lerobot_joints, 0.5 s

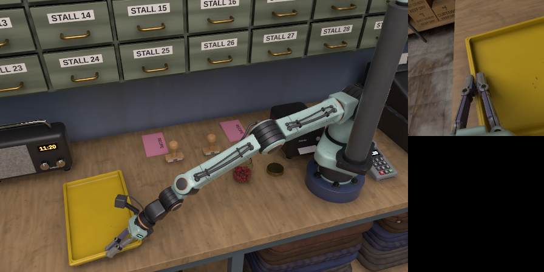R joints -62 85 -28 47 -9 -3 -152, 422 531 29, 52 60 -61, 75 -66 0, 4. Camera -48 895 782, 39 -70 -60, -87 -49 -1
{"j1.pos": -62.4, "j2.pos": 84.6, "j3.pos": -27.9, "j4.pos": 46.9, "j5.pos": -8.6, "j6.pos": -2.8, "j7.pos": -152.2, "grip.pos": 4}

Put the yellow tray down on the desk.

{"j1.pos": -62.2, "j2.pos": 85.4, "j3.pos": -27.8, "j4.pos": 46.5, "j5.pos": -8.4, "j6.pos": -3.5, "j7.pos": -152.1, "grip.pos": 0}
